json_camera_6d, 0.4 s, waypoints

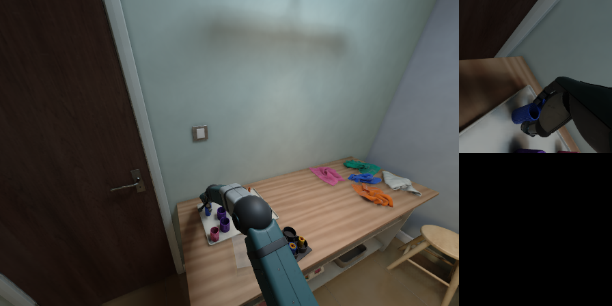R -130 322 906, 11 84 53, -59 -37 71, 27, tips 15 18 124, 15 76 125, 7 44 74. Base. Camera 1530, 0 -90 -44
{"arm": {"position": [-0.130, 0.322, 0.906], "rotation": [-0.797, 0.398, -0.453, -0.592, -0.375, 0.713], "gripper": 0.027, "thumb": [0.015, 0.018, 0.124], "index": [0.015, 0.076, 0.125], "middle": [0.007, 0.044, 0.074]}, "base": [0.000, 0.000, 0.000]}

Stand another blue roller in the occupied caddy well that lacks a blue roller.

{"arm": {"position": [-0.130, 0.323, 0.906], "rotation": [-0.798, 0.398, -0.453, -0.592, -0.375, 0.713], "gripper": 0.020, "thumb": [0.015, 0.023, 0.124], "index": [0.015, 0.071, 0.125], "middle": [0.007, 0.044, 0.074]}, "base": [0.000, 0.000, 0.000]}
